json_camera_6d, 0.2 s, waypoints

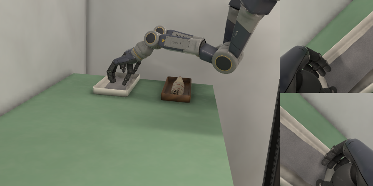R -54 -109 1641, -21 93 29, -98 -22 -2, 30, tips 15 24 124, 21 69 125, 4 70 125, -13 70 122, -29 72 110. L -88 -52 1438, -21 93 29, 94 28 -21, 31, tips 15 -24 125, 21 -70 126, 4 -68 125, -13 -69 122, -28 -71 110. Base. Camera 1176, 5 -96 -27
{"right": {"position": [-0.054, -0.109, 1.641], "rotation": [-0.040, 0.284, -0.958, -0.976, -0.216, -0.023], "gripper": 0.030, "thumb": [0.015, 0.024, 0.124], "index": [0.021, 0.069, 0.125], "middle": [0.004, 0.070, 0.125], "ring": [-0.013, 0.070, 0.122], "little": [-0.029, 0.072, 0.110]}, "left": {"position": [-0.088, -0.052, 1.438], "rotation": [0.276, -0.223, 0.935, 0.937, 0.278, -0.210], "gripper": 0.031, "thumb": [0.015, -0.024, 0.125], "index": [0.021, -0.070, 0.126], "middle": [0.004, -0.068, 0.125], "ring": [-0.013, -0.069, 0.122], "little": [-0.028, -0.071, 0.110]}, "base": [0.000, 0.000, 0.000]}

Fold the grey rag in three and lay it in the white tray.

{"right": {"position": [-0.041, -0.137, 1.634], "rotation": [-0.039, 0.277, -0.960, -0.982, -0.190, -0.015], "gripper": 0.034, "thumb": [0.015, 0.022, 0.124], "index": [0.021, 0.072, 0.125], "middle": [0.004, 0.072, 0.125], "ring": [-0.012, 0.072, 0.121], "little": [-0.028, 0.074, 0.109]}, "left": {"position": [-0.075, -0.080, 1.427], "rotation": [0.276, -0.233, 0.932, 0.944, 0.247, -0.218], "gripper": 0.034, "thumb": [0.015, -0.022, 0.125], "index": [0.021, -0.071, 0.126], "middle": [0.004, -0.072, 0.125], "ring": [-0.012, -0.072, 0.121], "little": [-0.027, -0.073, 0.109]}, "base": [0.000, 0.000, 0.000]}
